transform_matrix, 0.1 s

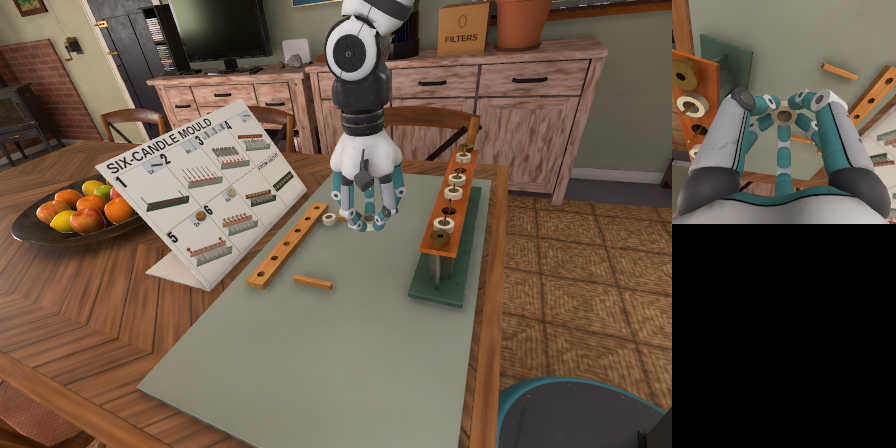R 520 131 149, 0 0 -100, 91 -42 0, 27, tips 0 -21 146, 21 -7 146, 13 18 146, -12 17 146, -20 -6 147. Base. Camera 275 525 455, 52 -64 -56, -82 -56 -12
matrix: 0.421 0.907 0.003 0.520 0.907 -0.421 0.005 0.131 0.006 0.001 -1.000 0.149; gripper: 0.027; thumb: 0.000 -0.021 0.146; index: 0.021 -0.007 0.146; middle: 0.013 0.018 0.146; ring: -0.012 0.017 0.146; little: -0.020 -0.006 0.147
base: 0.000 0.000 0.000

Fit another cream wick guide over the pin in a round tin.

matrix: 0.421 0.907 -0.004 0.486 0.907 -0.421 -0.001 0.095 -0.002 -0.003 -1.000 0.168; gripper: 0.012; thumb: 0.000 -0.014 0.143; index: 0.010 -0.003 0.141; middle: 0.006 0.008 0.141; ring: -0.006 0.008 0.140; little: -0.006 -0.003 0.140
